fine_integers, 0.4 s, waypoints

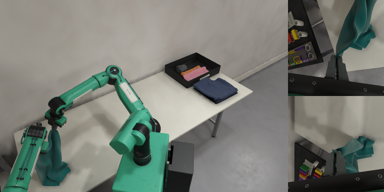R 627 -166 1136, 40 2 -91, -90 18 -39, 4. L 624 30 1142, 42 3 -91, -89 -21 -41, 3. Base. Camera -79 491 2039, 17 -74 -65, -98 -20 -3
62745,-16593,113556,-17920,21396,-3606,390,62383,3041,114219,-21991,17590,-4535,325,0,0,0

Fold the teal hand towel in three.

61484,-18676,119730,-18410,20434,-4264,369,61282,1427,120512,-20928,18142,-4885,507,-1,2,0
